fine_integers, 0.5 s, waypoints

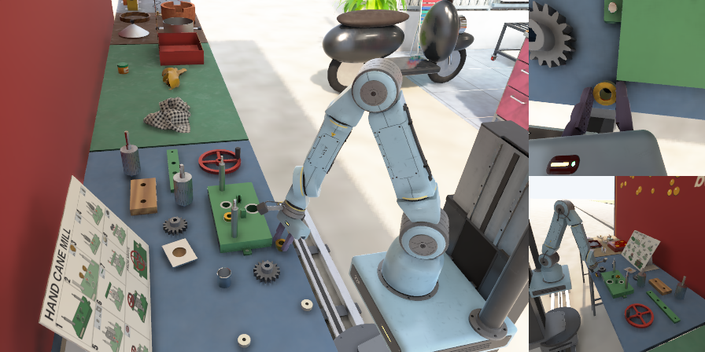R 397 -164 829, 38 10 -92, 28 -96 2, 33. Base. Camera 686 677 1650, -22 -79 -57, -97 24 5
39692,-16352,82946,-30059,-4292,-6235,3297,0,0,0

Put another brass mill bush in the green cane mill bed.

39696,-16361,84255,-30059,-4287,-6255,2147,0,0,0
